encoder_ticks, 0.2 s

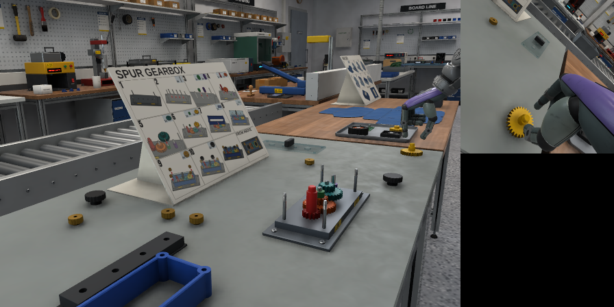R joints 38 101 277 31 -81 -58, 737 -404 908, 0 0 -100, 94 34 0, 13, tips 15 25 122, 15 70 123, 6 36 87, -9 31 79, -18 32 70. Torso joints 467. Base. Camera 218 649 1137, 77 -59 -25, -61 -79 -2
2478,3196,277,2400,1130,1393,13,15,25,122,15,70,123,6,36,87,-9,31,79,-18,32,70,467,0,0,2048

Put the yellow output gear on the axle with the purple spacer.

2478,3182,275,2401,1142,1386,13,15,25,122,15,70,123,6,36,87,-9,31,78,-18,33,70,467,0,0,2048
